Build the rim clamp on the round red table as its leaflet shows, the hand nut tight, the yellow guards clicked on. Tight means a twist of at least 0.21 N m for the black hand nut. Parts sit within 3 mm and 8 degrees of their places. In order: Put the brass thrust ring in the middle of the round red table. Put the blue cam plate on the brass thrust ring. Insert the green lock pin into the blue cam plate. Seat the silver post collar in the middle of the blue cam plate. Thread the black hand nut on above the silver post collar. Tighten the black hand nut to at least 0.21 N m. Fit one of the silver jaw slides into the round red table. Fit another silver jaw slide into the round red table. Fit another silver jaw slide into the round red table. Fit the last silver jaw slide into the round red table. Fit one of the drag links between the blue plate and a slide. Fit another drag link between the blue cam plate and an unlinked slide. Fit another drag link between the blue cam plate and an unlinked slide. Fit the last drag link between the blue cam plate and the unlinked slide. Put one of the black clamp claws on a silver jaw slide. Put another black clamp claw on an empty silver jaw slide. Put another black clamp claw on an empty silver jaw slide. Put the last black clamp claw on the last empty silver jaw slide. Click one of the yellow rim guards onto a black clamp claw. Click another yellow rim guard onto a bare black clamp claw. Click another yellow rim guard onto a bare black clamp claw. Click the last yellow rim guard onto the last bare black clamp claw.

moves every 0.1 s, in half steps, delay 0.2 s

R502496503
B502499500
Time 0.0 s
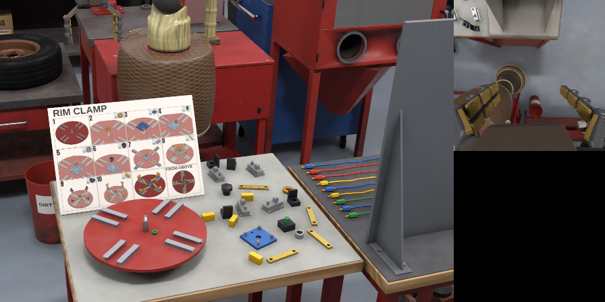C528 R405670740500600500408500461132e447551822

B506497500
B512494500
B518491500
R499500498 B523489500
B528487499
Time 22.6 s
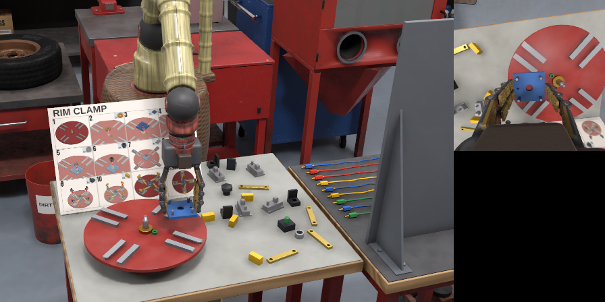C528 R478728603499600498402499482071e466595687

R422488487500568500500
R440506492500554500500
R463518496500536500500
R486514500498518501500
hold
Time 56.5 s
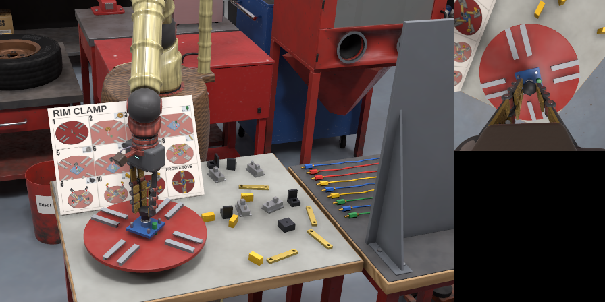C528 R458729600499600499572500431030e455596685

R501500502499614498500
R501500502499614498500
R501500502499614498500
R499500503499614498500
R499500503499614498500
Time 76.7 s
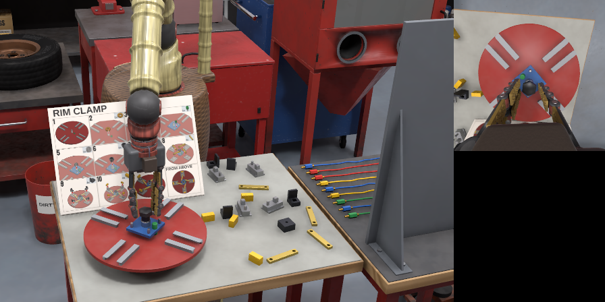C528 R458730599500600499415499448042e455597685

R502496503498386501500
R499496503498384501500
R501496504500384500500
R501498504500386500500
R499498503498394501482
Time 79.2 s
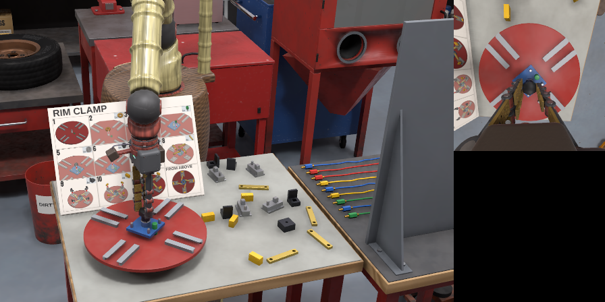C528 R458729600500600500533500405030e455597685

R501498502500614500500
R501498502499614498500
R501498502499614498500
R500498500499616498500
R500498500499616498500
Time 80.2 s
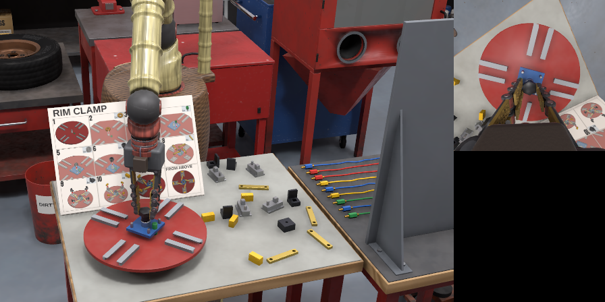C528 R458730600500600500404500527030e455597685

R499498503499616498500
R499498503499614498500
R499498503499614498500
R499498503500614500500
R499498503500616500500
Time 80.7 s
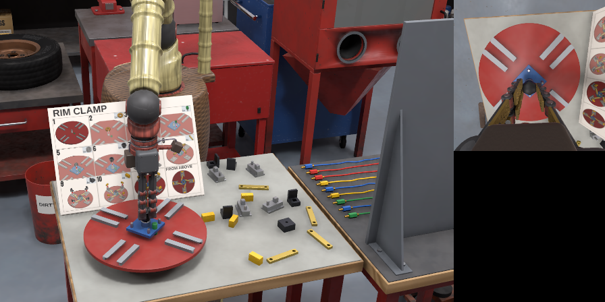C528 R458730600500600500479500598030e455597685

R499498503500616500500
R499498503500614500500
R501498504500614500500
R502498503500606500512
R502498503500566500500
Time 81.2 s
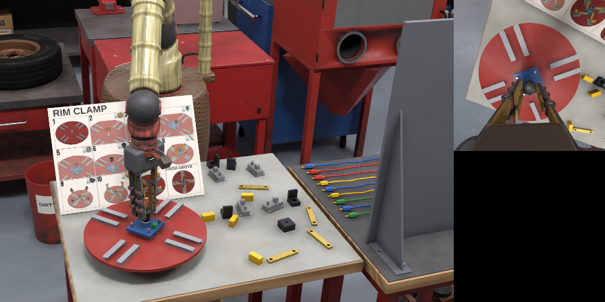C528 R458730600500600499577501564030e455597685

R499496503500524500500
hold
hold
hold
hold
hold
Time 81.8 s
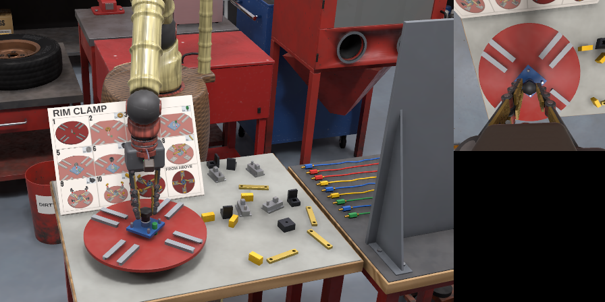C528 R458730600500600499596500528030e455597685

Re502500489
R502498503
hold
R502496503
hold
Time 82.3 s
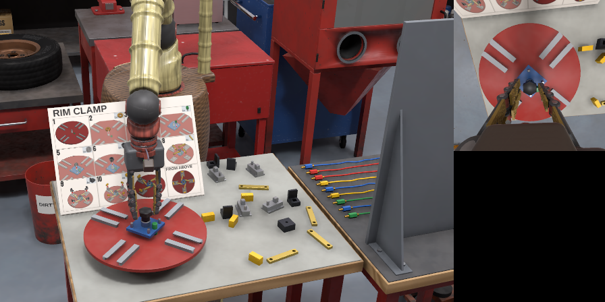C528 R458730600500600499596500528042e455597685

hold
hold
R499496503500452500500
R499498503498402501500
R499498503498386501500
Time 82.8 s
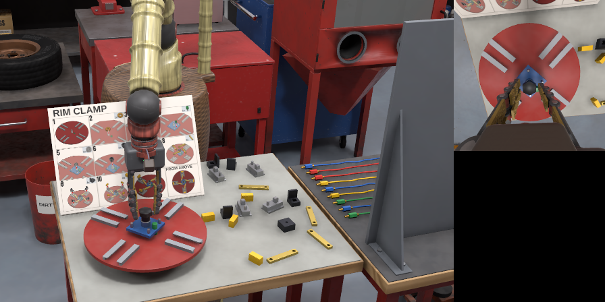C528 R458730600500600500595500532042e455597685

R501496504500386500500
R501494502500386500500
R501496502500386500500
R501496502500386500500
R501496502500384500500
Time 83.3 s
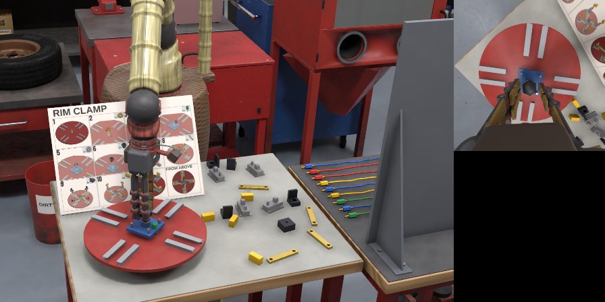C528 R458730600500600499516501599042e455597685

R499496503498384501500
R499496503498386501500
R502496503500386500500
R501496502500386500500
R501498502498386501500
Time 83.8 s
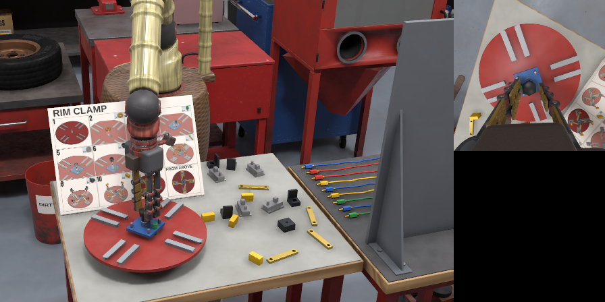C528 R458730600500600499420501560042e455597685

R501496502498386501500
R502496503501386502500
R502496503501386502500
R502496503498384501500
R502496503498384501500
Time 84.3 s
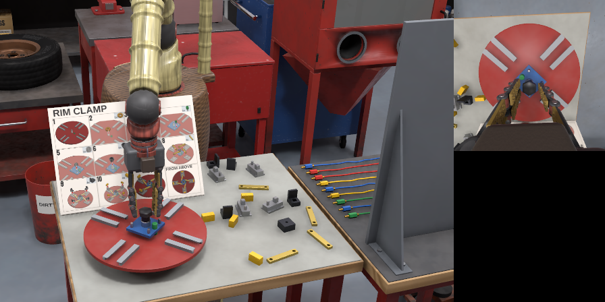C528 R458730600500600500410500457042e455597684

R501496504500386500500
R502496503500386500500
R501496502498386501500
R499496503498386501500
R501496504500386500500
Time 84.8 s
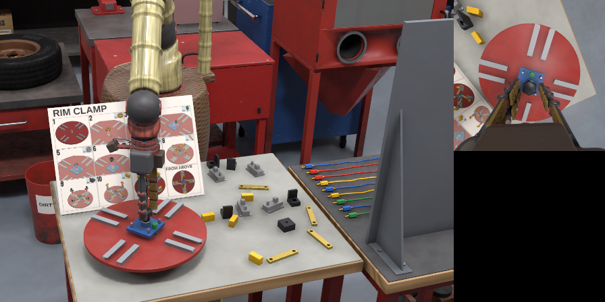C528 R459730600500600499497499400042e455597685

R501496504500394500478
R502496503500434500500
R502496503500476500500
hold
R499496503
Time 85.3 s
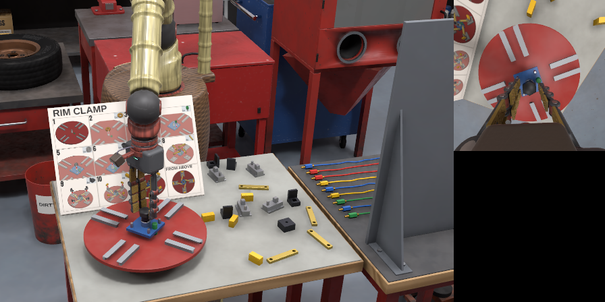C528 R459730600500600500572500431042e455597685

hold
hold
hold
hold
hold
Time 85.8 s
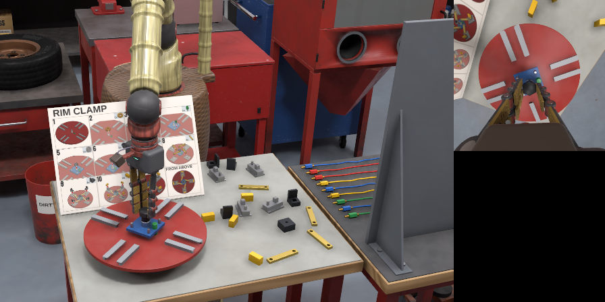C528 R458730600500600500573500431030e455597685

hold
hold
R501496502500550500500
R501496502500598500500
R501496502500614500500
R501496502500616500500
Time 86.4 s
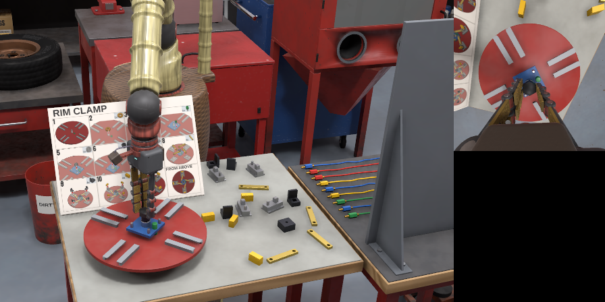C528 R459730600500600500552500415030e455597685

R501496502500618500500
R501496502500616500500
R499496503500616500500
R499496503500616500500
R499496503499616498500
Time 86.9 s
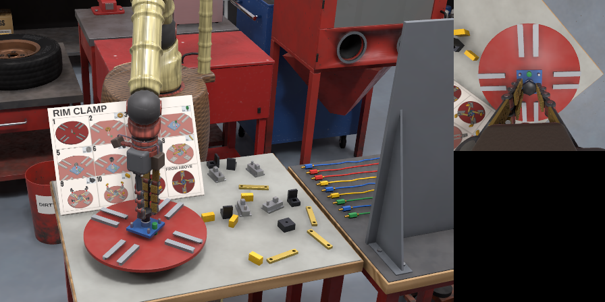C528 R459730600500600499448499415030e455597685

R499496503499616498500
R499496503499616498500
R499496503499618498500
R499496503499618498500
R499496503499616498500
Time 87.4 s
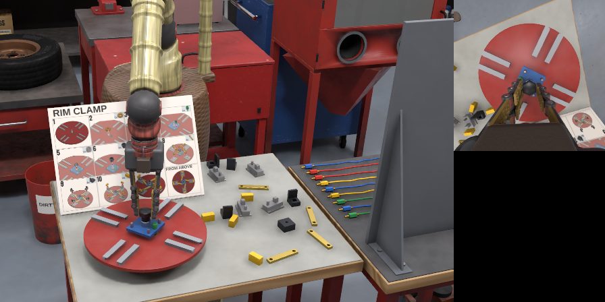C528 R458730599500600499400500508030e455597685

R501496504499616498500
R501496504499616498500
R501496504499616498500
R501496504499612498500
R501496504499594498500
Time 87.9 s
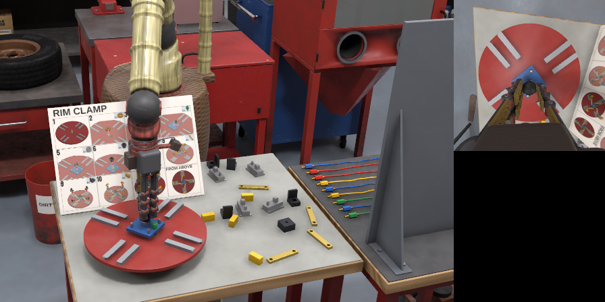C528 R458730600499600500463500593030e455597685

R501496504499576498500
R501496504499568498500
R502496503500562500500
R502496503500538500500
hold
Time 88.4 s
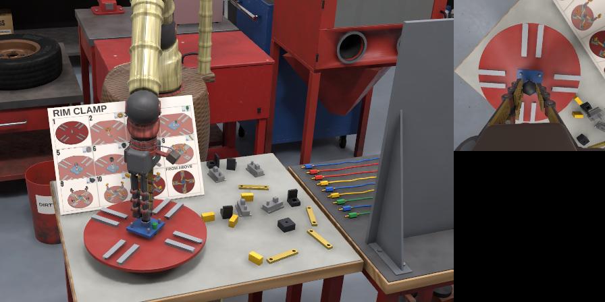C528 R458730600500600499539501592030e455597685

R501496502500506500500
hold
hold
R501496504498504501512
hold
R502496503500504500500
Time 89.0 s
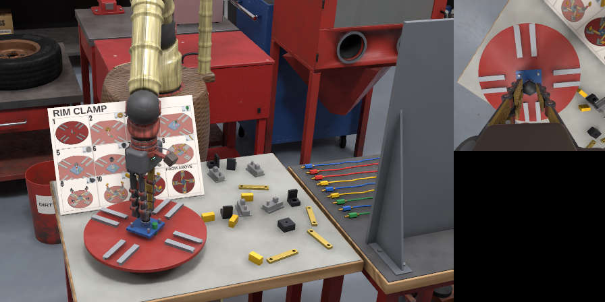C528 R458730600500600500548501588030e455597685

hold
hold
R499496503
hold
hold
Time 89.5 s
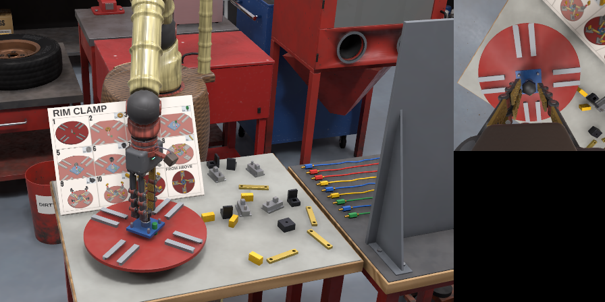C528 R458730600500600499549501587042e455597685

hold
hold
R502474503500498500500
R506454508500494500497
R521452532498482501500
R541468561500466500500
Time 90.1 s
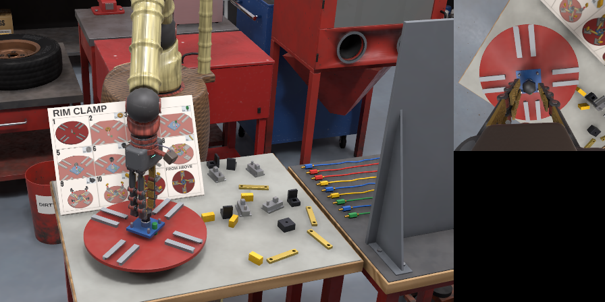C528 R458727600500600499549501587042e455596685

R561484584500452500500
R571500599500440500500
R574508607500432500500
R574508607500430500500
R572508604502428499500
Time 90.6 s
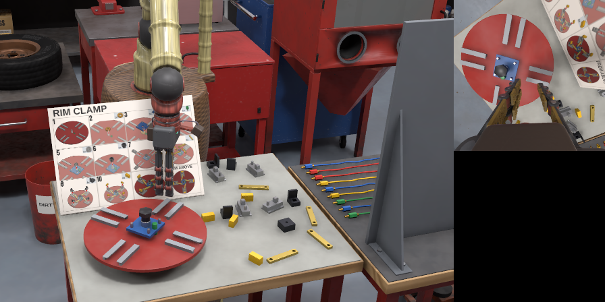C528 R473722620500600498508502600039e460585698

R571508602502428499500
R570510600502428499500
R568508599502428499500
R567508597503428501500
R567508597500426500500
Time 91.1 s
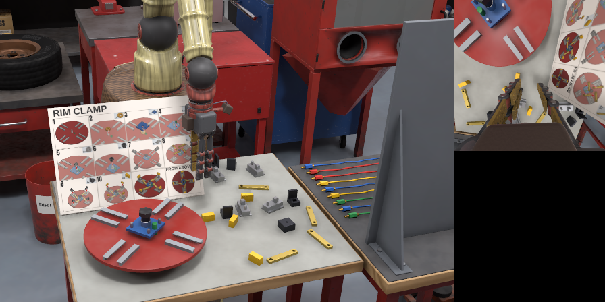C528 R493725647500600498444502583039e469578714

R567510597502426499500
R567510600503428501500
R570510600502428499500
R569512603502428499500
R571516602502428499500
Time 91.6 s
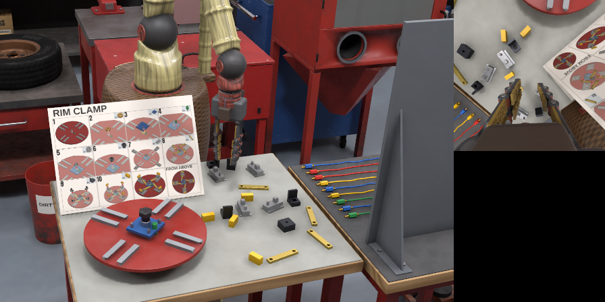C528 R512728674499600498404500528039e477575726

R571524602503430501500
R565538594503436501500
R555552581503446498500
R535552552503460498500
R517544525503474498500
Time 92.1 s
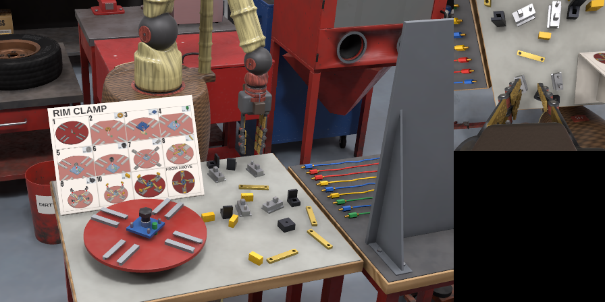C528 R531736700499600498407498465039e488577735

R506524508
R498506504501498497500
hold
R497496502
hold
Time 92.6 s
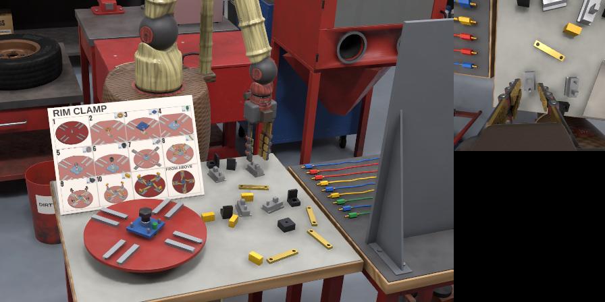C528 R535745706500600499413499450039e496582734

hold
R498498497
hold
hold
hold
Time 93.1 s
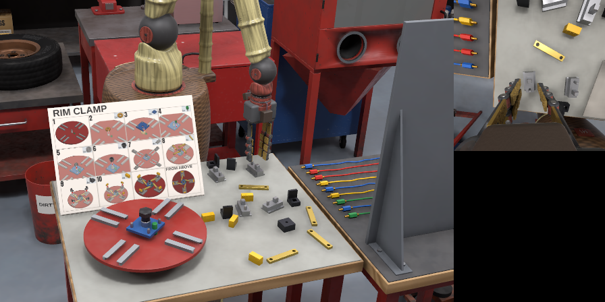C528 R535745705500600499413500450039e496582734

R497516499500498500500
R497536499501498502500
R497542499
R499534498
R496518501
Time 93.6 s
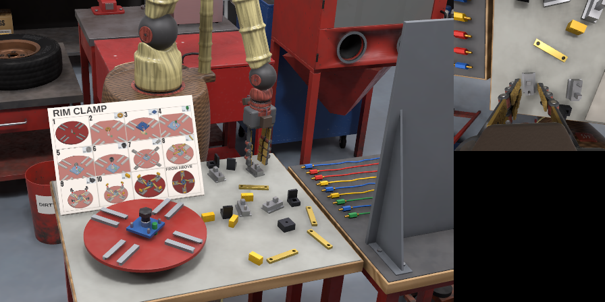C528 R535750705499600500414499449039e499585732

hold
hold
R498496501500500500474
hold
R498498501
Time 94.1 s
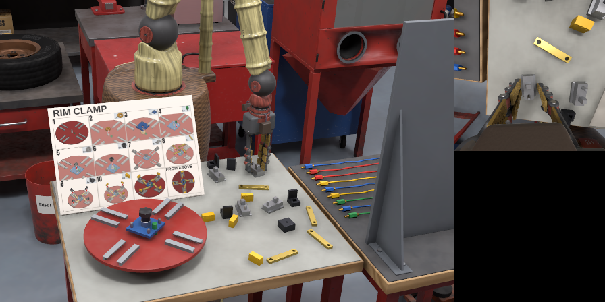C528 R535754705499600499414499449039e502588730

hold
hold
hold
hold
hold
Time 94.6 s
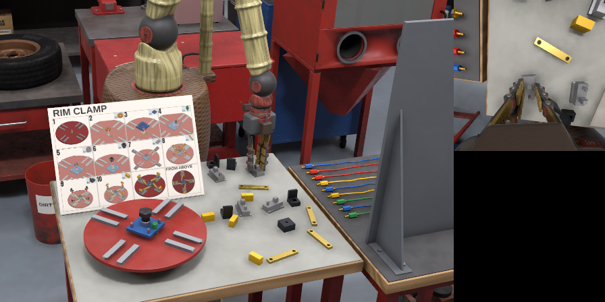C528 R535754705499600500414499449024e502588730

hold
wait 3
R497496502
hold
hold
hold
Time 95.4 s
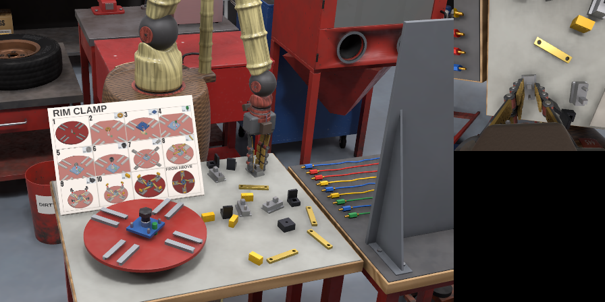C528 R535754705499600500414499449023e502588730

R492478491500502500500
R483460475500506500500
R469454443499510498500
R454458413500512500500
R444466395500516500500
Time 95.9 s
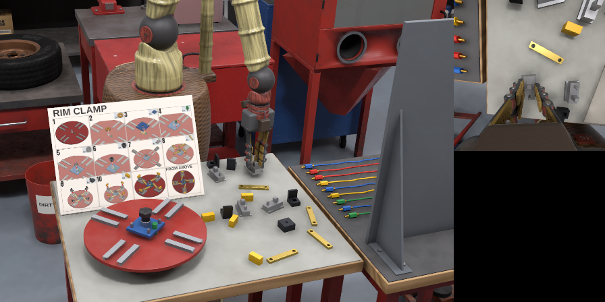C528 R533749701499600500412499452023e498586730

R441472390498518501500
R441476390498518501500
R439476391498518501500
R438476390497520502500
R438474390497520502500
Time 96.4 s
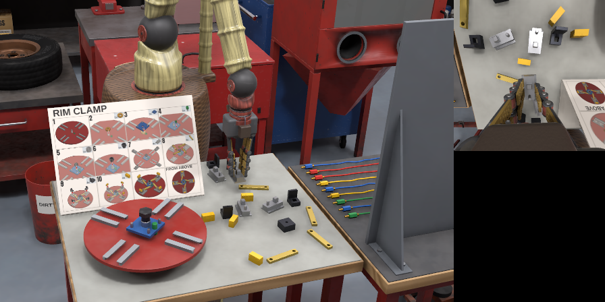C528 R517742672500600501406501466023e486583719

R437476391498520501500
R437474388498522501500
R435476389498522501500
R437474391497520502500
R435476392497520502500
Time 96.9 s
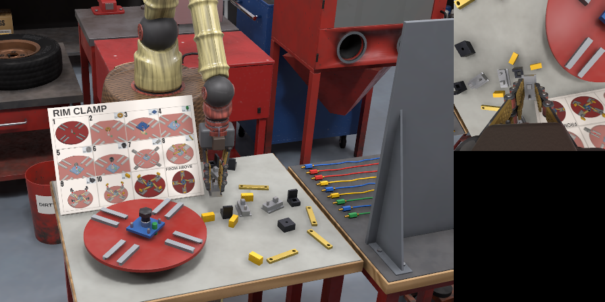C528 R500736642500600501401500485023e477586706

R435474392498522501500
R433476393497522499500
R433476393497522499500
R432476394498522501500
R433474393498520501500
